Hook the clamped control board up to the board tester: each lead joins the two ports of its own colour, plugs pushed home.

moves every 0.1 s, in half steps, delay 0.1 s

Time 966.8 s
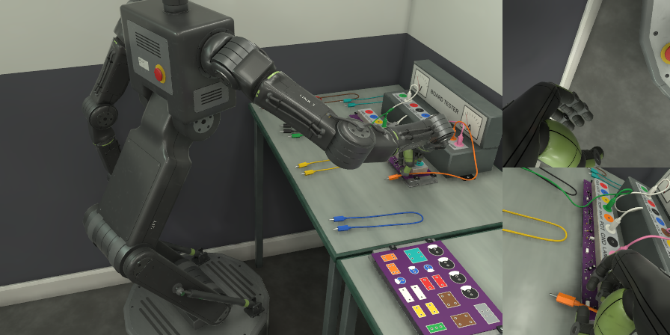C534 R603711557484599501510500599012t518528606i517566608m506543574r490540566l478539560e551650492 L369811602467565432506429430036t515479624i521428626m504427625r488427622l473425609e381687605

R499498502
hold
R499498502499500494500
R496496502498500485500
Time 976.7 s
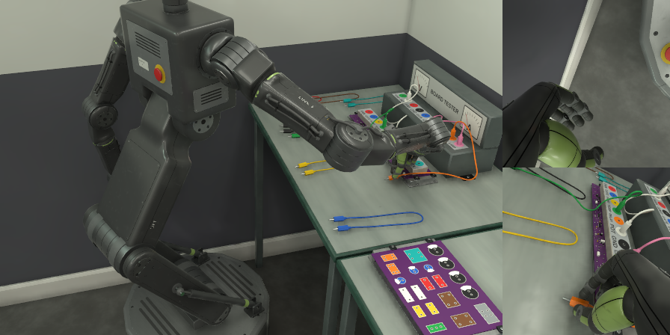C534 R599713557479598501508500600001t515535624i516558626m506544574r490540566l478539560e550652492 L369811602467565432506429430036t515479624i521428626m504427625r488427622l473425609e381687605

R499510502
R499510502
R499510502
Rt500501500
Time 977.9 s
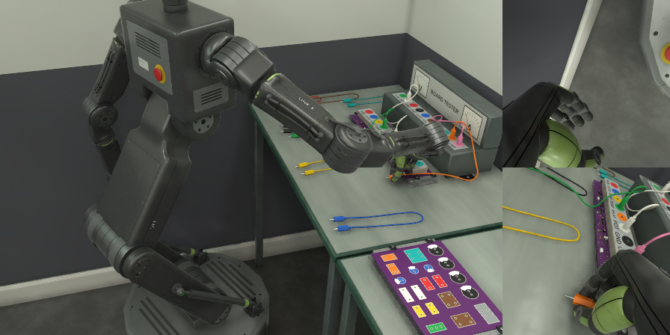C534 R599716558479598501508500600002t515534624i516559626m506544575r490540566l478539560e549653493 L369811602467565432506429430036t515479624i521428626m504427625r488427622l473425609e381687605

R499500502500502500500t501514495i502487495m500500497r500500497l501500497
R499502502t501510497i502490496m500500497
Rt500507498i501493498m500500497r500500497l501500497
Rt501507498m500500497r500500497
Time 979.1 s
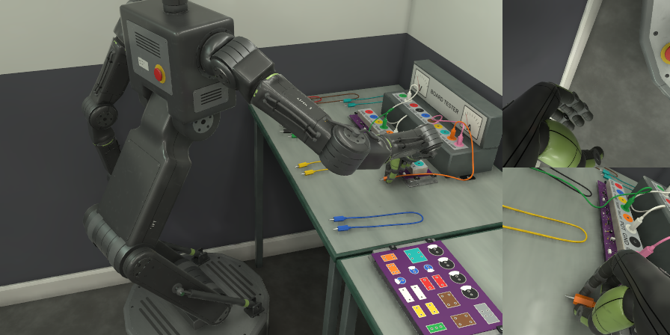C534 R594717556480598502509500600001t515535624i516558625m507544565r490541558l478540553e547651488 L369811602467565432506429430036t515479624i521428626m504427625r488427622l473425609e381687605

R471504493t503519493i503481492m500501499r499501499l500501499
R470506495t504516494i503483493
R470506495t504513496i503485495m500501499r500501498
R468504494t504512496i503487495m500500499
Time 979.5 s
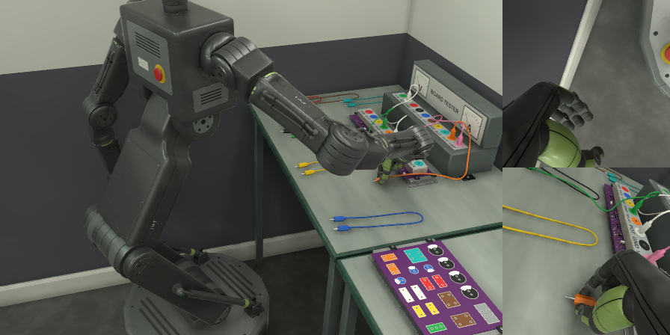C534 R588717555480598502509500600000t514537623i516558625m507545564r490542557l478542552e544647483 L369811602467565432506429430036t515479624i521428626m504427625r488427622l473425609e381687605

R468504494t504511497i502487496r500501499l500500499
R473506495t503510497i501489496
R482506498t503509497
Rt503507498i501491497
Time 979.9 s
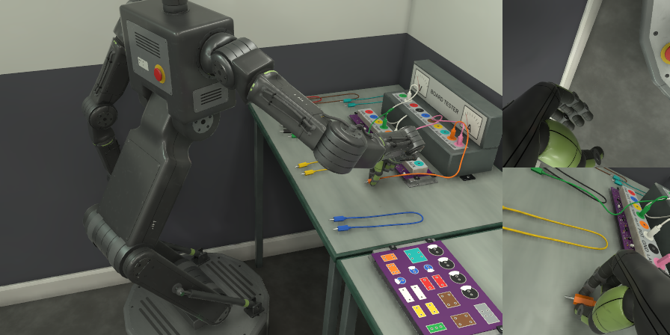C534 R582717554480598502509500600000t514537624i516558625m507545563r490543556l478542551e543644480 L369811602467565432506429430036t515479624i521428626m504427625r488427622l473425609e381687605

R497506501i501492497
hold
R501500503500500500500
hold
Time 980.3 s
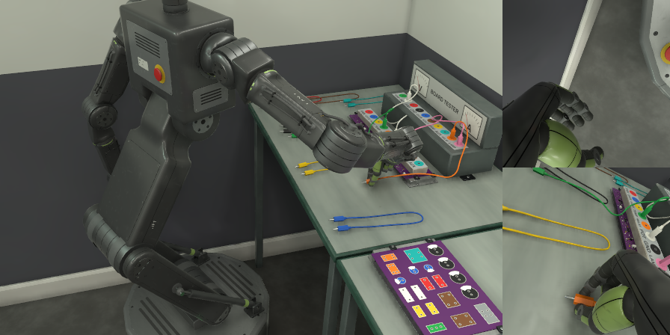C534 R582717553480598502509500600000t514536624i516559625m507545563r490543556l478542551e543644479 L369811602467565432506429430036t515479624i521428626m504427625r488427622l473425609e381687605

hold
hold
R501498503
hold
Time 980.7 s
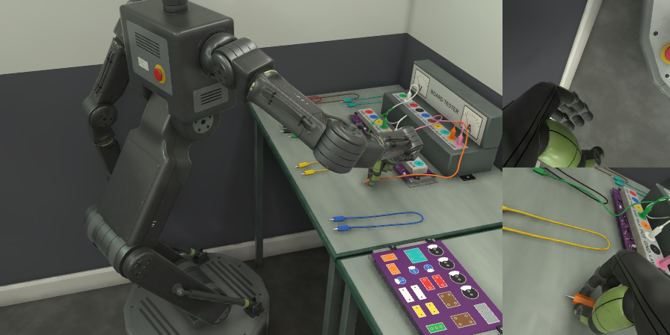C534 R582717553480598502509500600001t515536624i516559625m507545563r490543556l478542551e543644479 L369811602467565432506429430036t515479624i521428626m504427625r488427622l473425609e381687605

hold
hold
Rt501507498i501492498
Rt500503499i500496499
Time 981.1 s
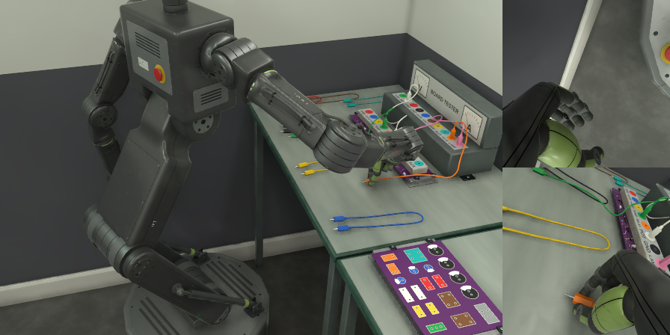C534 R582717553480598502509500600001t516536624i516558625m507545563r490543556l478542551e543644479 L369811602467565432506429430036t515479624i521428626m504427625r488427622l473425609e381687605

Rt500499500i500501500
Rt500498500i500502500
Rt500496500i500504500
Rt500492500i500507500m500499503r500498502l501499502
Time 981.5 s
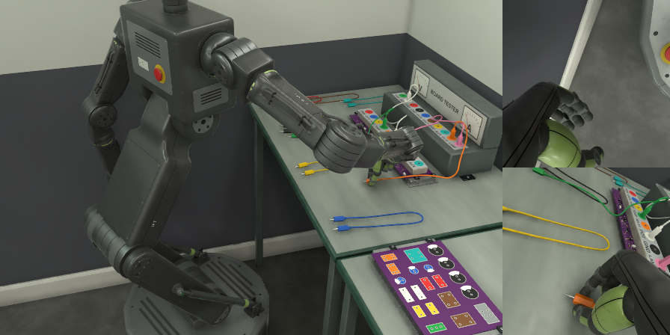C534 R582717553480598502509500600004t516534624i516560625m507545563r490543556l478542551e543644479 L369811602467565432506429430036t515479624i521428626m504427625r488427622l473425609e381687605

Rm500498504r500499504l500499503
Ri499504500m500499507r500497504l501497504
Rm500499507r500499506l501499505
Rm499500506r500500504
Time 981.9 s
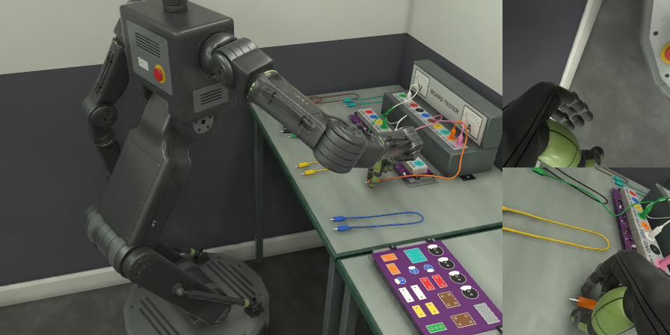C534 R582717553480598502509500600013t515527624i515567625m507543569r490541560l478539554e543644479 L369811602467565432506429430036t515479624i521428626m504427625r488427622l473425609e381687605

Rm499501503r500500504l500500503
R499492502m500501502
R497482501r500500502l500500502
R497464501r500500502
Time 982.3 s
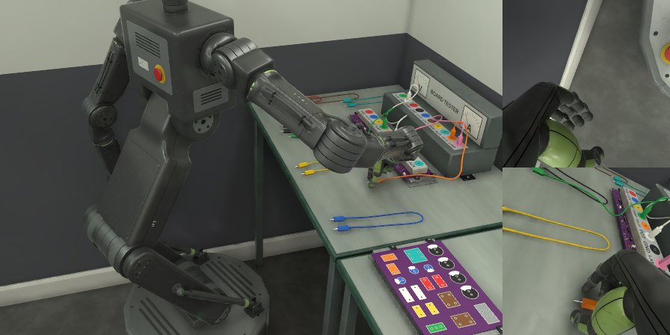C534 R582716553480598502509500600014t515526624i515567625m506543573r490540565l478539558e543642479 L369811602467565432506429430036t515479624i521428626m504427625r488427622l473425609e381687605

R498448503r500500501
R501444503
R501450503
R501466503
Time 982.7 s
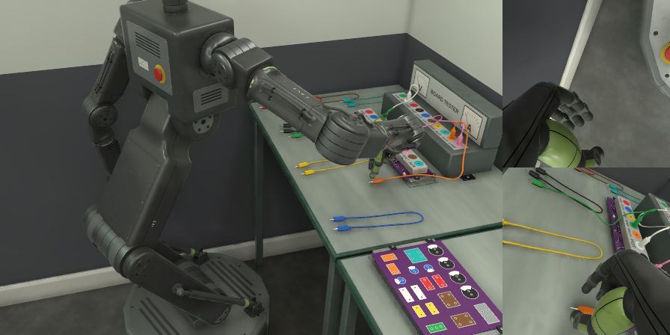C534 R581706553480598502509500600014t515526624i515567625m507544574r490540566l478539559e543635476 L369811602467565432506429430036t515479624i521428626m504427625r488427622l473425609e381687605

hold
hold
hold
hold
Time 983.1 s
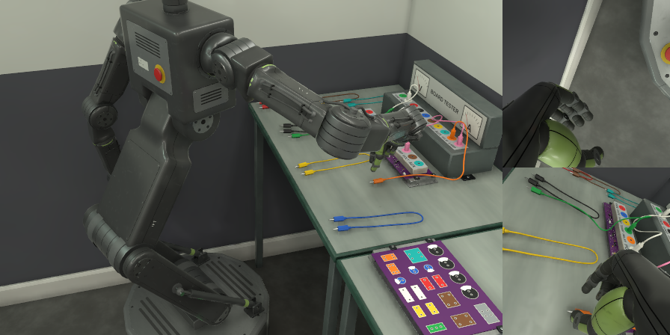C534 R581703553480598502509500600014t515526624i515567625m507544574r490540566l478539559e543634476 L369811602467565432506429430036t515479624i521428626m504427625r488427622l473425609e381687605

hold
R500498504500498500500t499495501i499507501
Rt499483502i499519502
Rt500470501i500529500
R500500500t500468498i501529497
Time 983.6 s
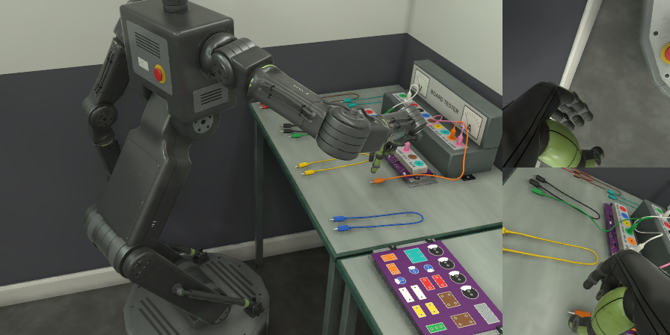C534 R581703553480598502508500600040t515510626i514586627m507544574r490540566l478539559e544634476 L369811602467565432506429430036t515479624i521428626m504427625r488427622l473425609e381687605

Rt500478497i501519497
hold
R501498503t500496499i500503499
hold
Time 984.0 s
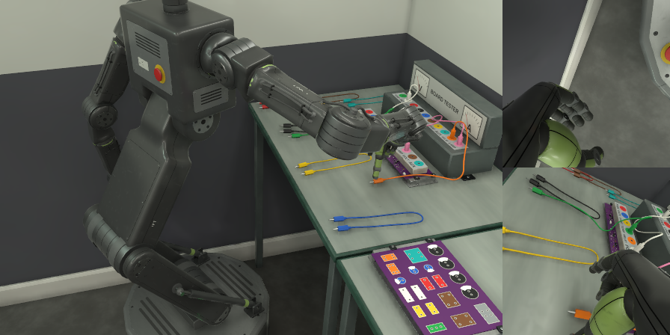C534 R581703553480598502508500600071t515488623i515605624m507544574r490540566l478539559e543634476 L369811602467565432506429430036t515479624i521428626m504427625r488427622l473425609e381687605

Rt500506501i500494501
Rt500512501i500482498
Rt500514501i500483496
Ri500485488
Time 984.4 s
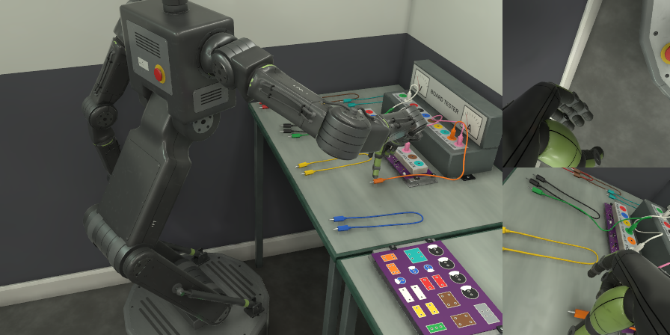C534 R581703553480598502508500600054t514497624i515588622m507544574r490540566l478539559e543634476 L369811602467565432506429430036t515479624i521428626m504427625r488427622l473425609e381687605

Rt501506500i501488485
Ri501489489
Rt500500497i501490494
Rt500505494i501491499
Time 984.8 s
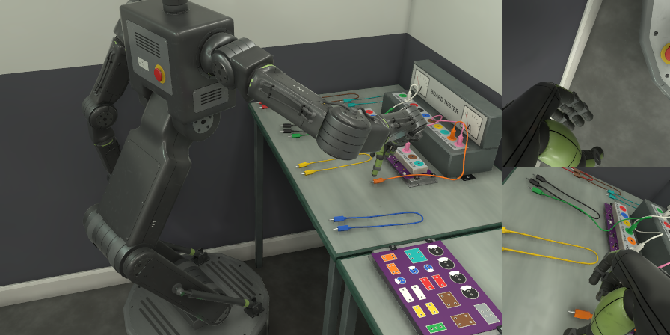C534 R581703553480598502508500600040t515504624i516574608m507544574r490540566l478539559e543634476 L369811602467565432506429430036t515479624i521428626m504427625r488427622l473425609e381687605

Rt501511486i501495500
Rt501511484i501495500
Rt500509488
Rt500508494i500498500
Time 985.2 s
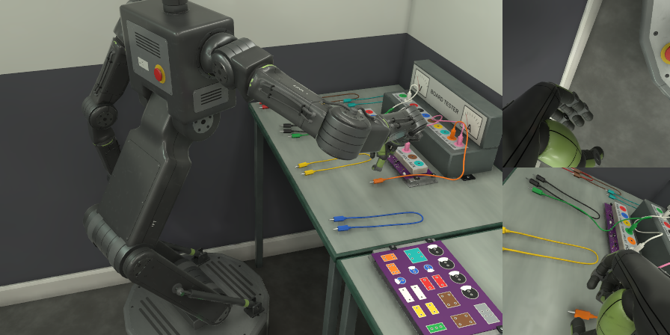C534 R581703553480598502508500600023t516517608i518566608m507544574r490540566l478539559e543634476 L369811602467565432506429430036t515479624i521428626m504427625r488427622l473425609e381687605

Rt501511498
Rt500504499i500495499
Rt500499500i499500500
Rt501502500i500501500
